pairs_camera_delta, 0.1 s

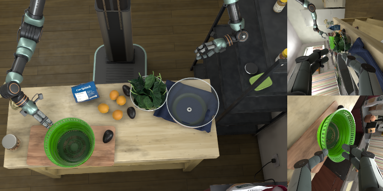R -464 132 1609, 56 67 49, 52 17 -83, 35, tips 0 -27 145, 12 25 147, -12 25 147. L 283 -208 1723, -89 44 7, 26 37 89, 34, tips 0 26 146, 12 -25 147, -12 -25 147. Camera 2655, 0 -33 -94

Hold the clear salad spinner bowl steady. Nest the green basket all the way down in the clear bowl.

R: position x=+0 y=+0 z=+0 thumb thumb_x=+0 thumb_y=+0 thumb_z=-1 index index_x=+0 index_y=+0 index_z=+0 middle middle_x=+0 middle_y=+0 middle_z=+0 | L: position x=+33 y=+44 z=-6 rotation rx=+5.6 ry=-0.9 rz=-8.2 grip=+1 thumb thumb_x=+0 thumb_y=+0 thumb_z=+0 index index_x=+0 index_y=+0 index_z=+1 middle middle_x=+0 middle_y=+0 middle_z=+1
